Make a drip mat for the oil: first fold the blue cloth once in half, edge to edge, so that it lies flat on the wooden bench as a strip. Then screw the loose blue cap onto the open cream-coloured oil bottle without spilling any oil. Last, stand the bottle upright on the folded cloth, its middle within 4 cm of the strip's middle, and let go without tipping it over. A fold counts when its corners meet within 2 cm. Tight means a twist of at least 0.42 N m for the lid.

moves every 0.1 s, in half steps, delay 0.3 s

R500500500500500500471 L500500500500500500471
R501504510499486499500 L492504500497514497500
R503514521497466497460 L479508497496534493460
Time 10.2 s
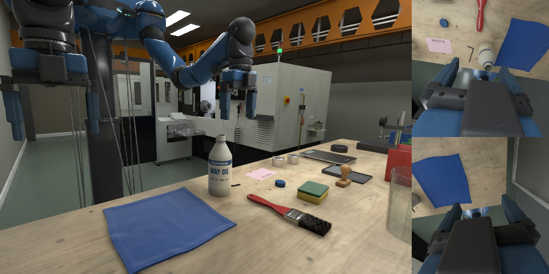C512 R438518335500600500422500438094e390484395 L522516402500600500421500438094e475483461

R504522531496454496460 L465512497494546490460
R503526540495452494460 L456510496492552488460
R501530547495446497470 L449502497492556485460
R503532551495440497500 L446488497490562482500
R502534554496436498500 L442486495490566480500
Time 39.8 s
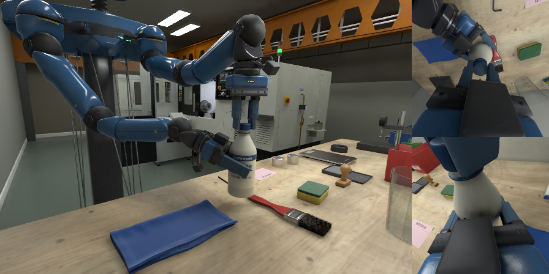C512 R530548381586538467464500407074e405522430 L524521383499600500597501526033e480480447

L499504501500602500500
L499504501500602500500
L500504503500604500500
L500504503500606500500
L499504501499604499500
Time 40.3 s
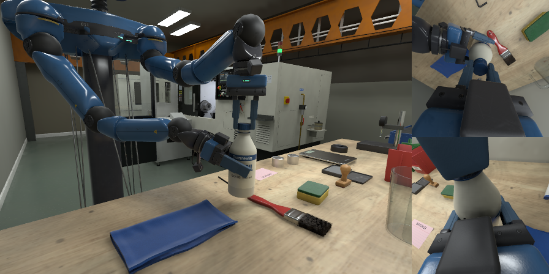C512 R530547381586538466464500407074e405522430 L524521383500600500594500465033e480480447

L499504501500604497500
L499504501501604499500
L499504501500604500500
L500504503500606500500
L500504503500604500500
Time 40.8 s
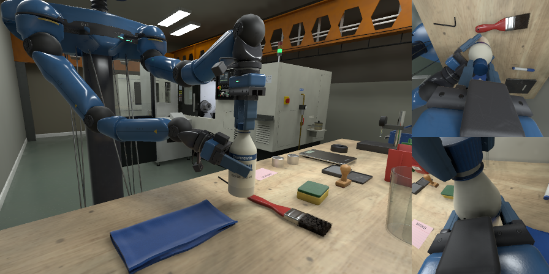C512 R530547381586537466464500407074e405522430 L524521383500600500522500403033e479480447

L500504503500604500500
L499504501500604500500
L499504501500604500500
L499502501499606499500
L499502501499604499500
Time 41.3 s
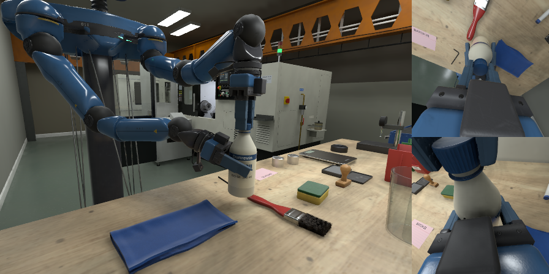C512 R530547381586538466464500407074e405522430 L524521383500600500431500428033e480480447

L499504501500604500500
L499502501500604500500
L499502501500604500500
L499502501500606500500
L499502501500606500500
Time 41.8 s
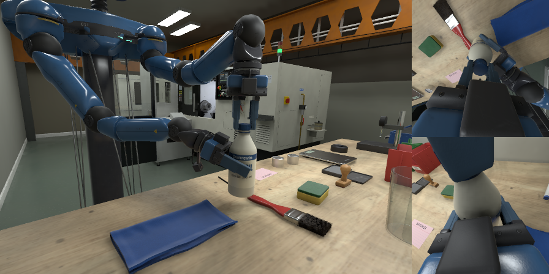C512 R530547381586538466464500407074e405522430 L524521383500600500402500518033e480480447

L499502501499604499500
L499502501499596499500
L498502504501562499500
L500502503501526499500
hold
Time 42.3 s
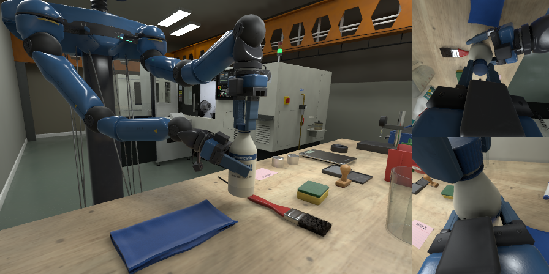C512 R530547381586537465463500407074e405522430 L524521383500600499459500591033e479480448

hold
L497500503500506500517
hold
L497502503
hold
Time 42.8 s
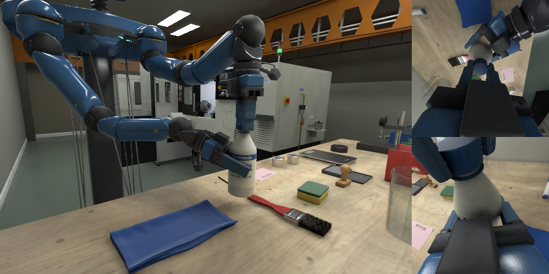C512 R530547381586537465462500407074e405522430 L524521383500600500475500597032e479480448

hold
hold
L500496500
L499488501
L499478501
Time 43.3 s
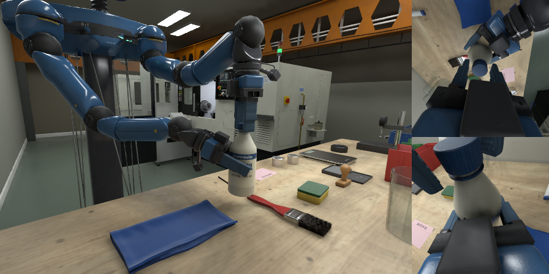C512 R530547381586537467464500407074e405522430 L524522384500600500477500597050e479481448

L499470501
R496498498 L500464503
R480498486500504500500 L508460506499496499500
R459498472500508500500 L522460510496492498500
R446500463500510500500 L536458516496492498500
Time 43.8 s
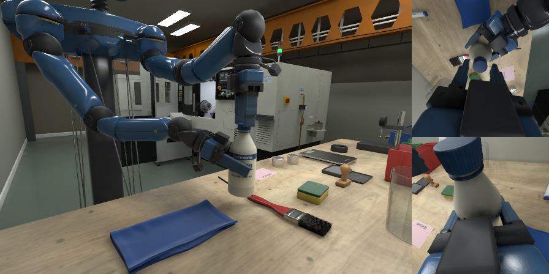C512 R530547381586538467464500407074e405522430 L524517384500600500478500597050e480478447

R438500454499510499500 L547456525497492497500
R428500446499512499500 L555456529497492497500
R421502442500514500500 L556458527497492497500
R418502441500514500500 L548464524496492496500
R418502441500514500500 L539472519496494496500
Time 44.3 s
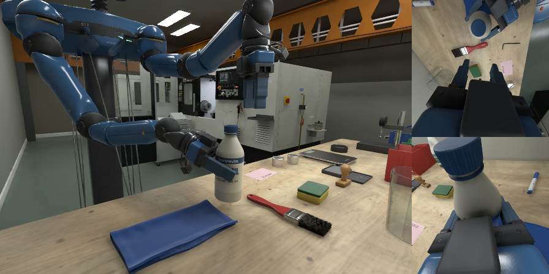C512 R517548371584537460457500410074e394530429 L534506388502600497471503596050e486470450

R424502445500512500500 L519484510497496497500
R431502449499510499500
R442500458499510499500
R455500468500510500500
R476506482
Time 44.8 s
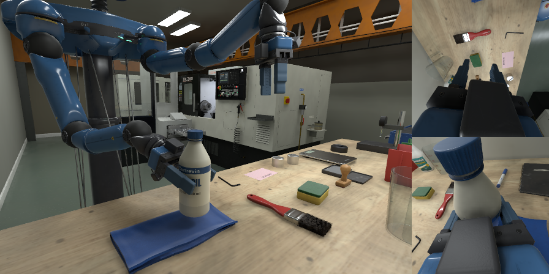C512 R495549355578538450446500416074e382537428 L544499392505600495466507594050e490465452

R493512495
R500518503
R500520503
R499518501
R499516501 L499498501
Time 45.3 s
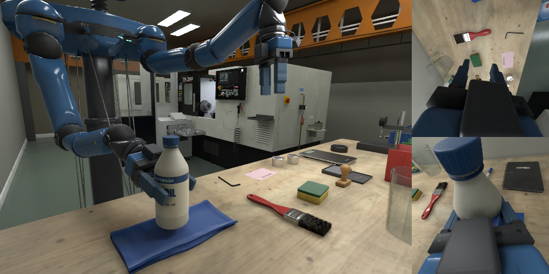C512 R487551349575538446442500419074e379538428 L544499392505600495466507594050e490465452

R499508501
hold
hold
hold
hold
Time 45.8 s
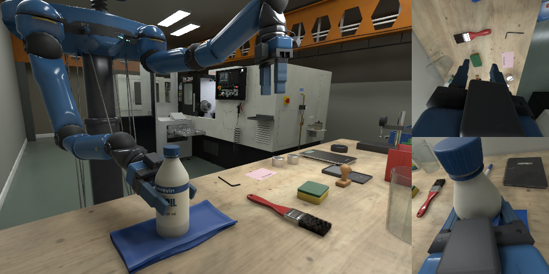C512 R487556349575537446442500419074e379539428 L544499392505600495466507594050e490465452

R499500501
hold
L501500501
hold
L500498500
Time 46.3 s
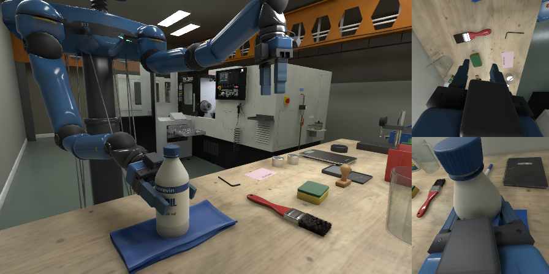C512 R487556349575537446442500419074e379539428 L544499392505600495466507594050e490465452

R500500500500500500520
hold
R499500501
hold
hold
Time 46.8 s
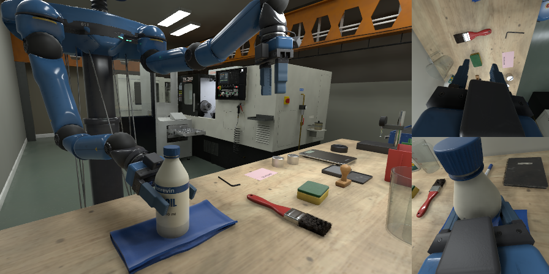C512 R488556349575537446442500419074e379539428 L544499392505600495466507594050e490464452

hold
R497498503
R484492512
R467486524
R444476539
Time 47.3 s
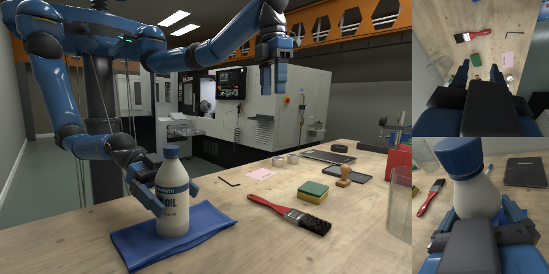C512 R487556350575537446442500419094e378539428 L544499392505600495466507594050e490464452

R425466554
R414462563
R414462563
R427468554
R444476542
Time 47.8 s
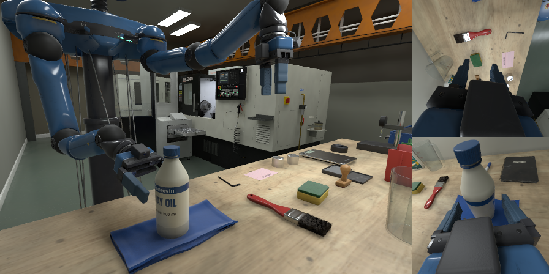C512 R473550360575538446442500419094e364546439 L544499392505600495466507594050e490464452

R469486522
hold
L500500500
hold
hold
